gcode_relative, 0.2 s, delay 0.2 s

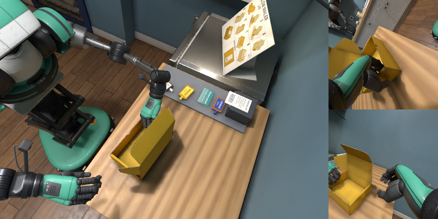R 602 -222 1071, 28 52 -81, 93 7 37, 28, tips 15 25 124, 21 68 125, 4 68 125, -12 69 122, -28 71 109. L 633 104 906, 29 -5 -96, 17 99 0, 24, tips 16 -27 124, 21 -66 125, 4 -66 126, -13 -67 121, -28 -69 109. Base. Camera 815 -237 1724, -17 45 -87, 88 46 6

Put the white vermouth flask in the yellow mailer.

T1 G91 G1 X0.0 Y0.0 Z0.0 A0.0 B0.0 C0.0 S27.9
T2 G91 G1 X-4.0 Y0.7 Z16.8 A0.0 B0.0 C0.0 S32.8
T2 M100 (thumb) -0.1 1.4 0.0
T2 M100 (index) 0.0 -1.4 0.0
T2 M100 (middle) 0.0 -1.4 0.0
T2 M100 (ring) 0.0 -1.7 0.0
T2 M100 (little) 0.0 -1.5 0.0
